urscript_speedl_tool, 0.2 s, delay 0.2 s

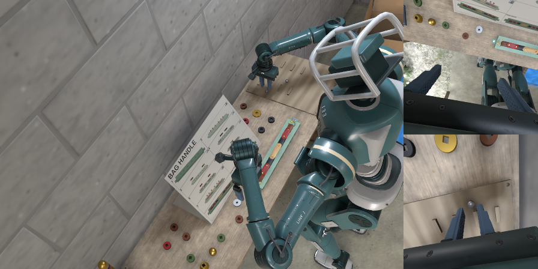R 27 1443 1241, -1 100 -1, -84 -1 54, 25. L -69 1200 620, 0 100 0, 54 0 84, 110. Base. Camera 1493, -16 81 56, 98 19 0

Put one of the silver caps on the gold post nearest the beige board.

speedl(in_tool([-0.002, -0.002, 0.003, 0.00, 0.00, 0.00]), a=5) # right
rq_move(198) # right
speedl(in_tool([0.000, 0.000, 0.000, 0.00, 0.00, 0.00]), a=5) # left
rq_move(0) # left
set_base([0.000, 0.000, 0.00])
